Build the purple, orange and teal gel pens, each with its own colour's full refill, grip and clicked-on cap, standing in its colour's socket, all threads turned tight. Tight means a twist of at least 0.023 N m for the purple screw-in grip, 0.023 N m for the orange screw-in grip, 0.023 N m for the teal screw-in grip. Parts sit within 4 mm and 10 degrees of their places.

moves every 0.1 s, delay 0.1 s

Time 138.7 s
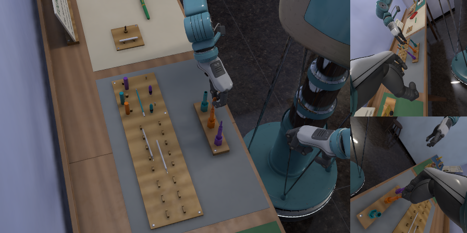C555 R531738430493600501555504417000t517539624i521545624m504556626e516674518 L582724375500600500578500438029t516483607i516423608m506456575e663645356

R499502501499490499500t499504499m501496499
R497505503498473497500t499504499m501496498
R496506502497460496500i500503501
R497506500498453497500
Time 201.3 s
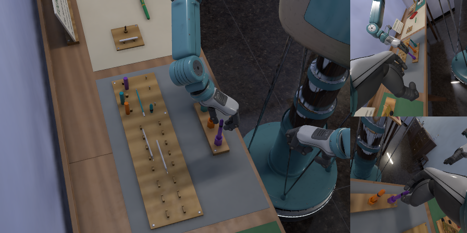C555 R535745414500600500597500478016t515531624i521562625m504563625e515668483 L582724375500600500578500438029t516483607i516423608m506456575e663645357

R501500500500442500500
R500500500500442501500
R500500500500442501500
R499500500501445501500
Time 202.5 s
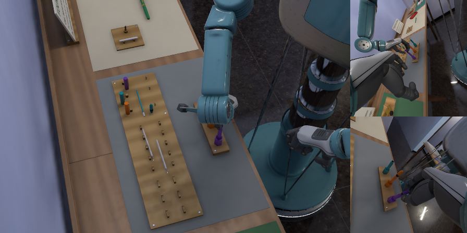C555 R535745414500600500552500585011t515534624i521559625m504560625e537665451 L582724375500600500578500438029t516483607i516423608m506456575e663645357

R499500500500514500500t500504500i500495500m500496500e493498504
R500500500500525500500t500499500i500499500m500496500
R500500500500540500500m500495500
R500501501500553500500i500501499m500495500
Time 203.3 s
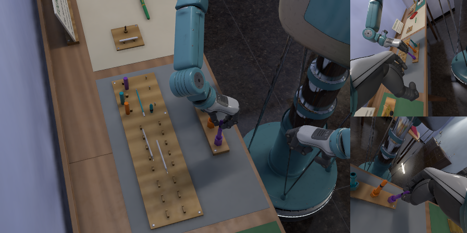C555 R535745414499600501600501490004t515535624i521556625m504552625e519667473 L582724375500600500578500438029t516483607i516423608m506456575e663645357

R500499500499552500500
R500500500499545500500i499492497m501497499
R501500500499541500500i499491497
R501500500499538499500
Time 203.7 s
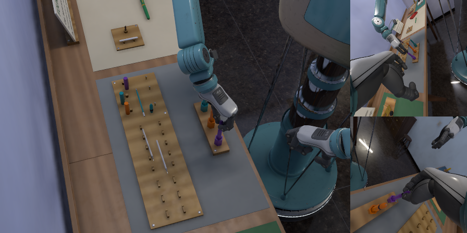C555 R535745414499600501567502426001t514537624i521555626m504553625e512667493 L582724375500600500578500438029t516483607i516423608m506456575e663645357

R501500500499536499500t502510497e502507520
R501500500500535499500
R501500500500539500500
R500500499500544501500
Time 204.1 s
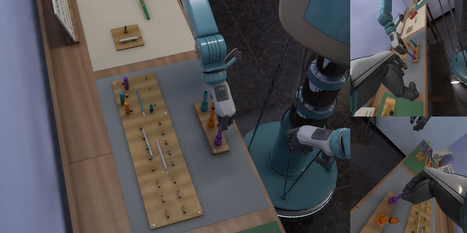C555 R535745414500600501521501402002t514537624i521554626m505553625e512669501 L582724375500600500578500438029t516483607i516423608m506456575e663645357

R499500499499549501500
R498500499499554501500
R499500499500558501500
R499500499500560500500e545534474
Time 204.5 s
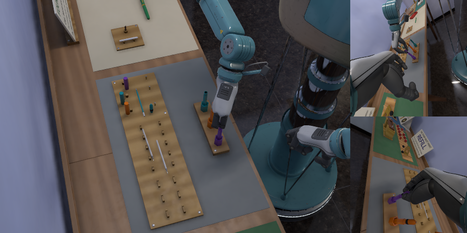C555 R535745414500600500450500414002t514537624i521554626m505553625e524684505 L582724375500600500578500438029t516483607i516423608m506456575e663645357

R499501500500561501500
R500501500500561501500
R501501500501553501500e540512459
R502501501501531500500t503510497
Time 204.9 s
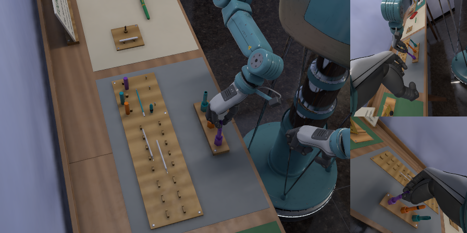C555 R535745413500600499401500483002t514537624i521554626m505553625e544696493 L582724375500600500578500438029t516483607i516423608m506456575e663645357

hold
R500500500501501500500t503509497i500492497m500498499
Rt503507498i500494498m500499500
R501500500t502507498
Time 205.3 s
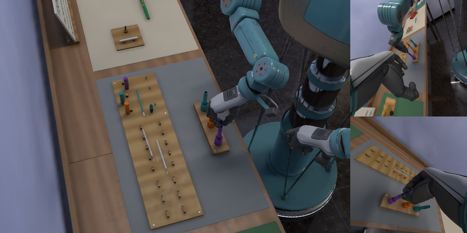C555 R535745414500600500400500500002t515537624i521554626m505553625e549697486 L582724375500600500578500438029t516483607i516423608m506456575e663645357

hold
Rt501505499i499496499
R500500500500499500500t500501500i500499500m500500499
R500500499500496500500t500499500i500501500m500501500
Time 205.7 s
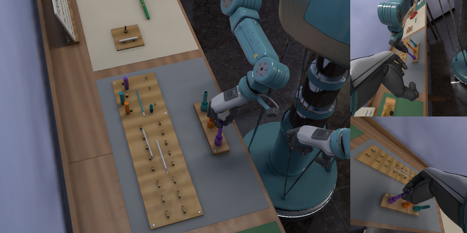C555 R535745414500600500400500500002t515536624i521555626m505553625e549697486 L582724375500600500578500438029t516483607i516423608m506456575e663645356

R500500499500491500500t500499500m500502500
R500500500500483500500t500498499i500502499m500502500
R500500501500471500500t500498500i500503500m500503500
R500500501500459500500t500494500i500508500m500507500e468489530
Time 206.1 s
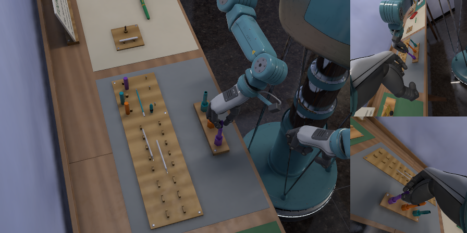C555 R535745413500600500402500481006t515534624i522557626m505555625e546697489 L582724375500600500578500438029t516483607i516423608m506456575e663645357

R500500500500450500500t500496500i500506500m500507500
R500500500500444499500t500498500e455473531
R500500500500441499500
R500500501500442499500i499500500
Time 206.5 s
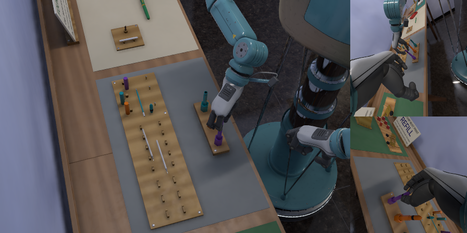C555 R535745414499600501441500419017t515531624i522563626m504562625e531690502 L582724375500600500578500438029t516483607i516423608m506456575e663645357

R501499501500447499500
R500499500500451499500
R499499499500456499500
R498499499500462499500
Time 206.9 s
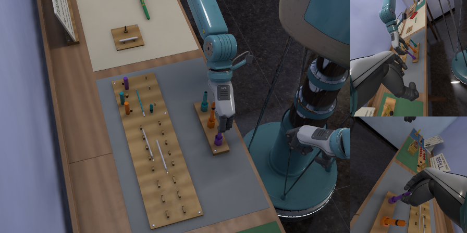C555 R536745414499600501514501401016t515531624i521563626m504562625e516675505 L582724375500600500578500438029t516483607i516423608m506456575e663645357

R497499500500465499500
R498499499500465500500
R499499499500462500500
R501500499500460499500
